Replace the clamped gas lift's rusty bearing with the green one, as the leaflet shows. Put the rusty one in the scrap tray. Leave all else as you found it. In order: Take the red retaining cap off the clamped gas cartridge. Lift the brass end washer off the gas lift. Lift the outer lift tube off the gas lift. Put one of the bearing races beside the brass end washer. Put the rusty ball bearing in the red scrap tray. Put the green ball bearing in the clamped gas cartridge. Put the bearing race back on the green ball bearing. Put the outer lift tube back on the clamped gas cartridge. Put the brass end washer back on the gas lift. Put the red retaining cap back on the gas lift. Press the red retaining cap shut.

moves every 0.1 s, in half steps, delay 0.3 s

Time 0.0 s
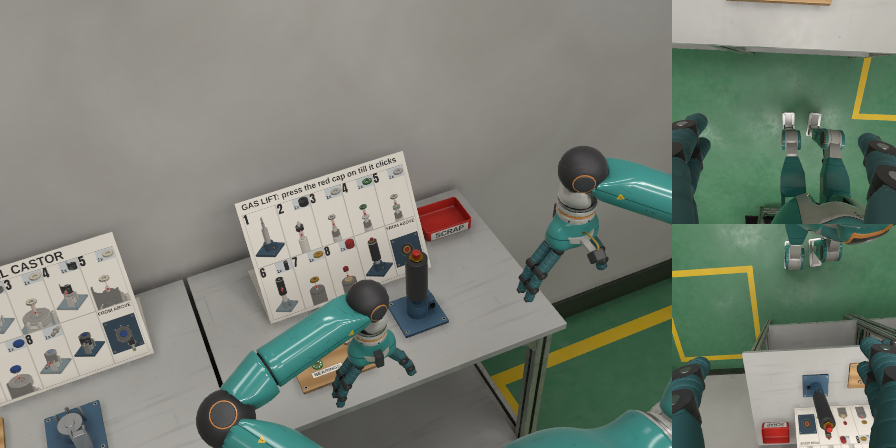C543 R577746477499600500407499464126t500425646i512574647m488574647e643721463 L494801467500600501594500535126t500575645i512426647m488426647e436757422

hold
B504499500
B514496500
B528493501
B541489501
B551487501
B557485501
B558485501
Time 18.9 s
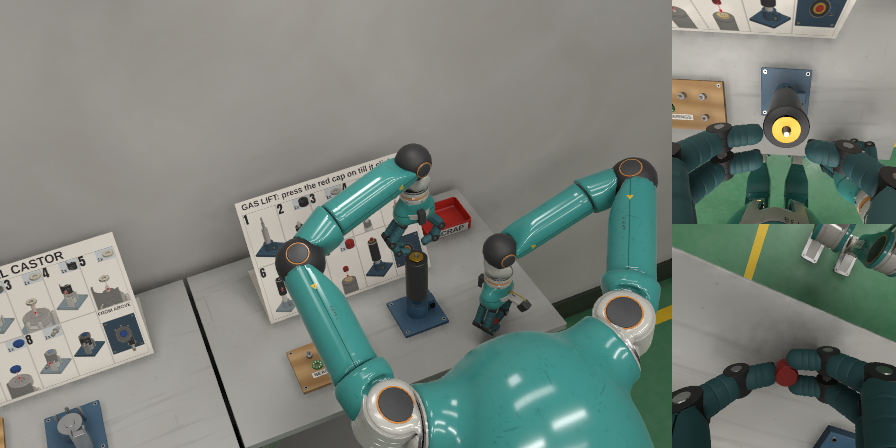C543 R561844533500600500432500427006t500487630i512510630m488510631e629760552 L519793547500600500593500536032t500525629i512476630m488476630e463754502

R502530501 L505540499
R502520501 L503528499
R501510498 L501516498
hold
L500500500
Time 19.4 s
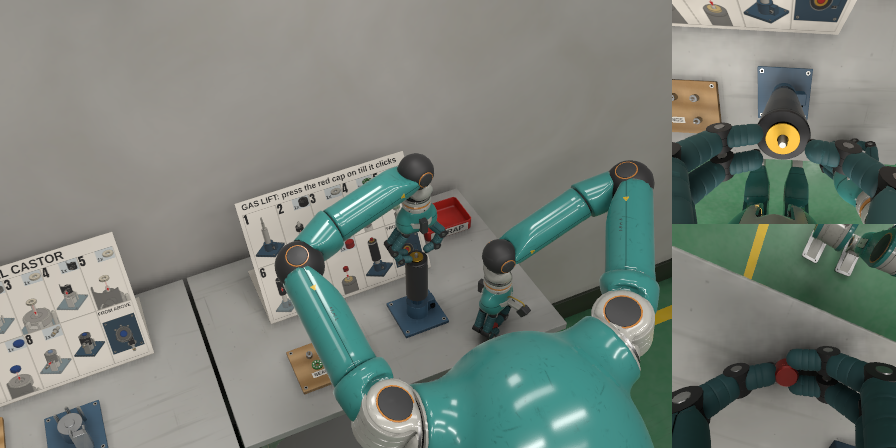C543 R561849533500600500432500427006t500487630i512510630m488510631e628763553 L520800547500600500593500536032t500525629i512476630m488476630e462757502

hold
Rt500504498i500497498m500497498 Lt500496500i500504500m500504500
Rt500501499i500499499m500499499 Li500505500m500505500
Rt500499500i500501500m500501500 Lt500496500i500505500m500505500
Rt500498500i500502500m500502500 Lt500497500i500505500m500505500
Rt500497500i500503500m500503500 Lt500497500i500505500m500505500
Rt500496500i500504500m500504500 Lt500502500i500499500m500505500
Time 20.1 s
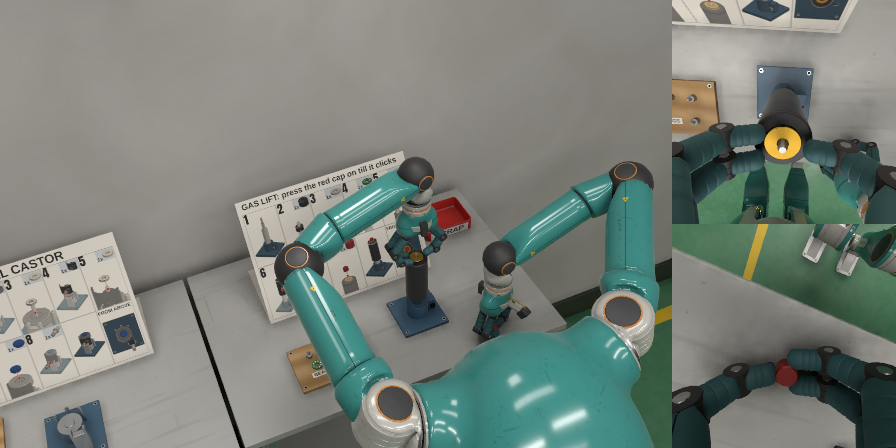C543 R561849533500600500432500427008t500486630i512511631m488511631e628763553 L520801547500600500593500536025t500522629i512480630m488480630e462758502

Rt500488501i500513500m500514500 Lt500501499i500501499m500501499
Rt500478501i500520501m500521501 Lt500498498i500503498m500502498
Rt500472506i500520506m500521506 Lt500496498i500504498m500503498
Rt500474507 Lt500496498i500505498
Rt500480506i500509505m500510505 Lt500497499i500503499m500502499
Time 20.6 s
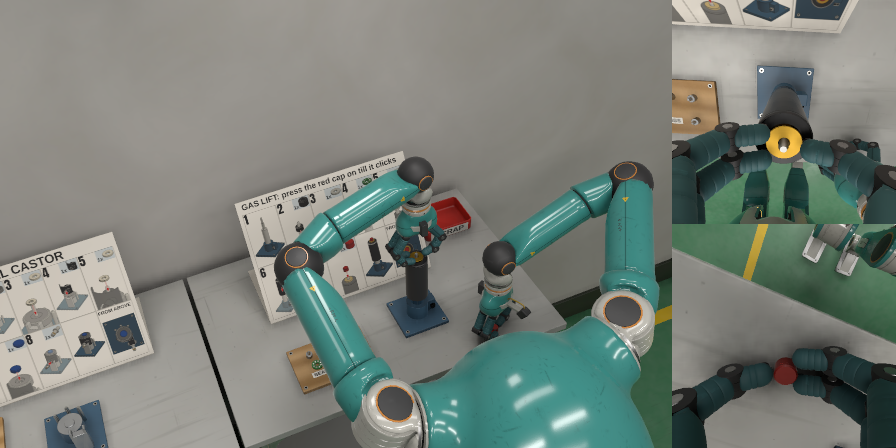C543 R561849533500600500432500427024t500478630i512520631m488520631e628763553 L520801547500600500593500536022t500522629i512481631m488483631e462758502

R502510501t500487504i500508504m500508504
R502510501t500492503 L501496503
R502496501t500497502i500506502m500506503 L501476503
R502480501t500501501i500506502 L500454500e509468493
R502458501t500507499i500501500m500502501 L497442494
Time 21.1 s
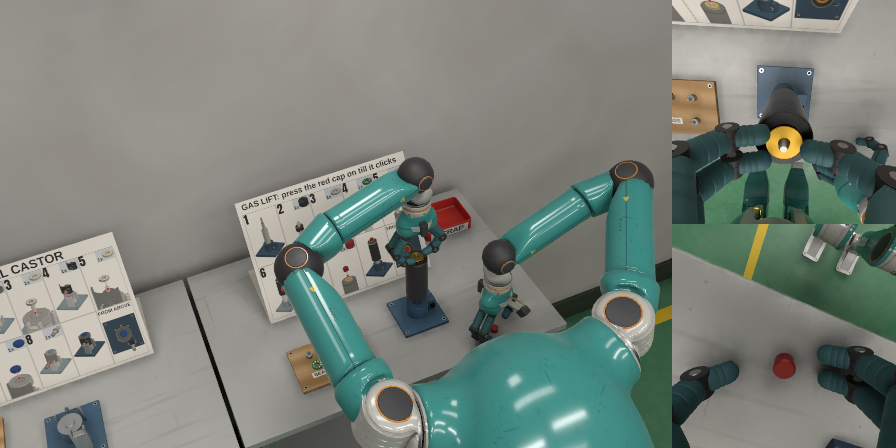C543 R561848533500600501432501427064t500454635i512535636m488536636e628763553 L520801547500600500593500536021t500521629i512481631m488483630e462758502

R499444502t500510499i500498499m500497499 L491448481e495460481
R492442502t500509499i500497499m500496498 L480486456e467472469
R481444505i500497499 L471530434e443494462
R468442511 L467566430m500503499
R459440515 L470584436i500504498
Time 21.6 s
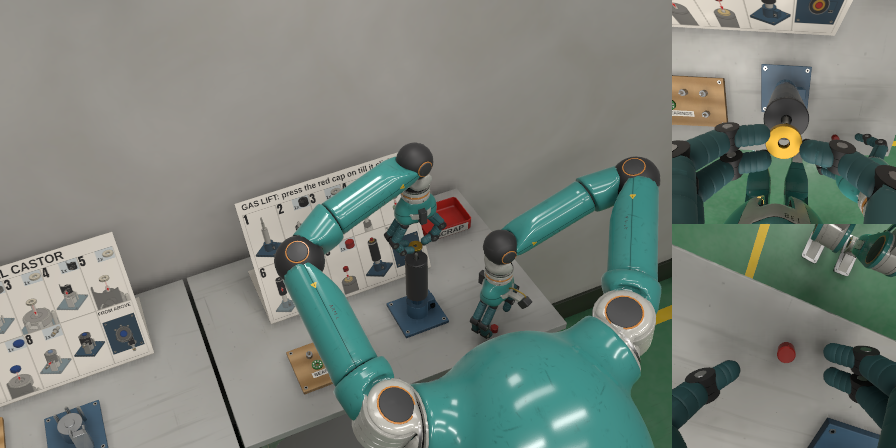C543 R561838533500600500432500427064t500458636i512539638m488539638e630757550 L519790544500600500593500536021t500521629i512481631m488483630e460749498

R455438517e463466496 L473588440t500496498i500505498
R453438516 L473588440m500504498
R454438515 L474588438t500495498i500506498m500505498
R454438515 L474590438498500499500e455556474
R453438516 L473588440e459554471
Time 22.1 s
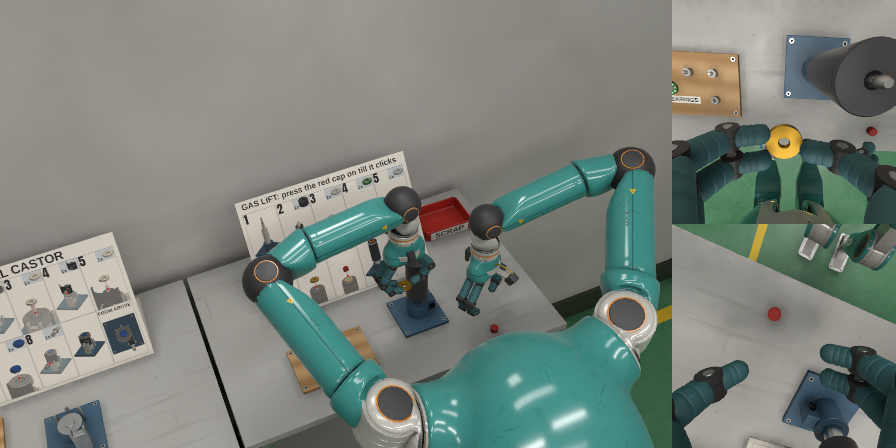C543 R551822536500600500432500427058t500462636i512537637m488537637e623749549 L511809526500600500593500536021t500521629i512482631m488483631e444757489

R453438516 L475586441e461542468
R453436516 L477580445
R452440518 L481572454
R446452521 L488562472
R437464523 L495552488
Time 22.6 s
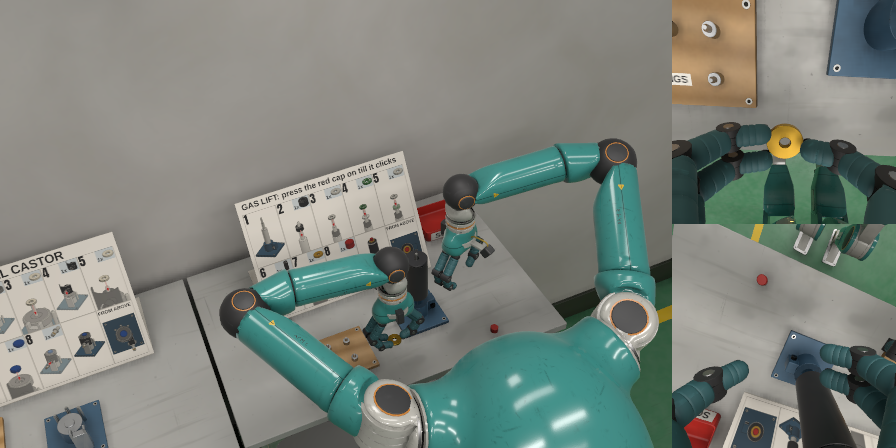C543 R540806540500600500432500427058t500462636i512537637m488537637e614744549 L504831512500600500593500536021t500521630i512482631m488484630e435768483

R433482523 L499538497
R438500522 L498522499
R460522513 L500510500
R483538506 L500504500
R495544504 Lt500494497m500503499
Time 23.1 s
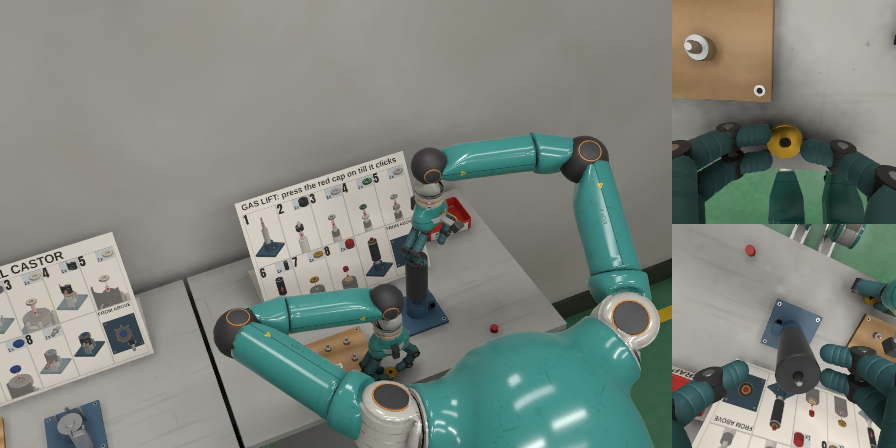C543 R523795546500600499432500427058t500462636i512537637m488537637e596741547 L501847505500600500593500536021t500521630i512482631m488484630e432777480

R499546502
R500546500
R501544498
R501540498
R500534500
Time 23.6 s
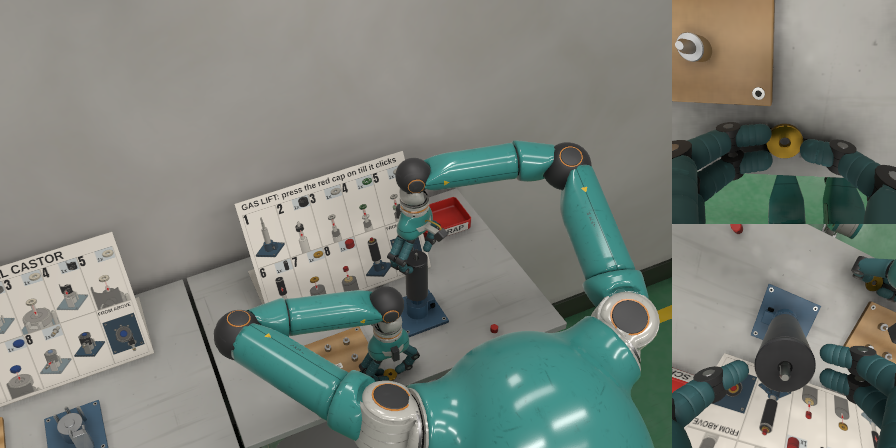C543 R519805547500600500432500427058t500462636i512537637m488537637e593747549 L501848505500600500593500536021t500521630i512482631m488484631e432778480

R500528500e497502501
R500520500e497502501
R500510500
hold
hold
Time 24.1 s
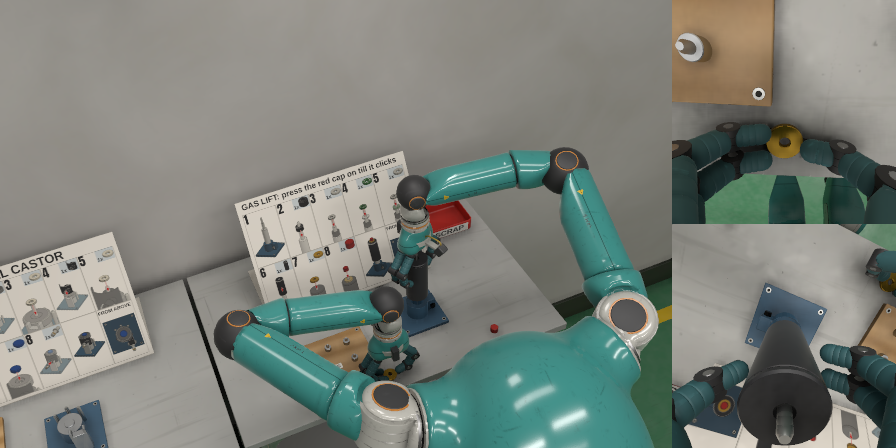C543 R519814547500600500432500427058t500462636i512537637m488537637e593749550 L501848505500600500593500536021t500521630i512482631m488484631e432778480

hold
Rt500504496i500495494m500494494 Lt500497499i500503499m500502500
Rt500504495 Lt500500499i500501500m500501500
Rt500503495i500496495m500495495 Lt500502500i500498500m500498500
Rt500502497i500496498m500496498 Lt500503500i500497500m500497500
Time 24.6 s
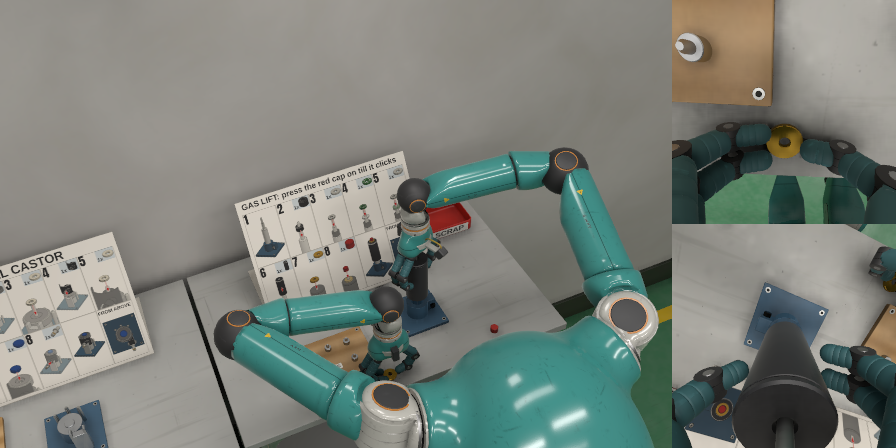C543 R519815547500600500432500427057t500462636i512536637m488537637e593750550 L501848505500600500593500536021t500521630i512482631m488484631e432778480

Ri500496499m500496499 Lt500505500i500494500m500493500
Rt500502500i500495500m500495500 Lt500503500
Rt500501501i500499500m500499500
Rt500504501i500496499m500496499
Rt500510498i500492496m500492496 Lt500499500i500500499
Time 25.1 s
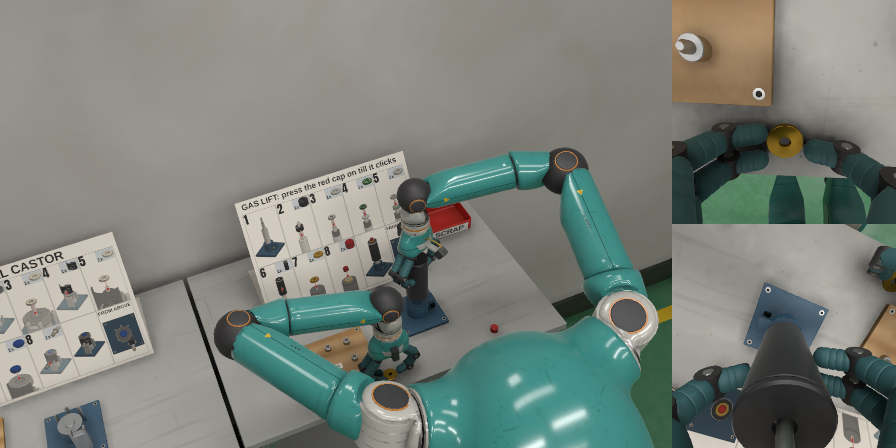C543 R519815547500600500432500427045t500467630i512529631m488529631e593750550 L501848505500600500593500536030t500525629i512477631m488478631e432778480

Rt500515496i500488495m500488495
R500486500
R500458500t500515493i500486496m500486496
R499432502t500514492 L500492500
R500418500 L500478500
